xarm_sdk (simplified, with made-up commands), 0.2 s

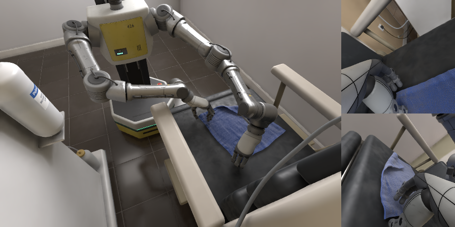R 579 271 567, 23 5 -97, 41 90 14, 41, tips 14 22 134, 25 79 135, 7 80 135, -11 80 132. L 842 329 563, 12 7 -99, -53 85 0, 42, tips 14 -22 134, 25 -80 136, 7 -80 135, -11 -80 131. Camera 1044 -33 1299, -59 16 -79, 32 94 -5
right.set_servo_cartesian([578.7, 271.0, 567.0, 171.6, 10.7, 153.8])
right.set_gripper_position(338)
right.move_thumb(13.9, 22.1, 134.2)
right.move_index(25.2, 79.1, 135.5)
right.move_middle(6.7, 79.9, 135.0)
right.move_ring(-11.2, 79.8, 131.8)
left.set_servo_cartesian([842.3, 329.1, 563.2, -179.7, 8.1, -148.2])
left.set_gripper_position(343)
left.move_thumb(13.8, -21.7, 134.4)
left.move_index(25.0, -79.9, 135.8)
left.move_middle(6.6, -79.6, 135.2)
left.move_ring(-11.1, -80.1, 131.3)

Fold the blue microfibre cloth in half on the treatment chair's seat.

right.set_servo_cartesian([578.4, 271.1, 556.7, 171.7, 11.0, 153.6])
right.set_gripper_position(342)
right.move_thumb(13.7, 22.2, 134.2)
right.move_index(25.4, 79.4, 136.0)
right.move_middle(6.0, 79.9, 135.4)
right.move_ring(-11.2, 80.0, 131.8)
left.set_servo_cartesian([842.2, 329.0, 553.2, -179.8, 8.2, -148.2])
left.move_thumb(13.7, -21.7, 134.5)
left.move_index(25.1, -80.0, 136.0)
left.move_ring(-11.1, -80.2, 131.2)
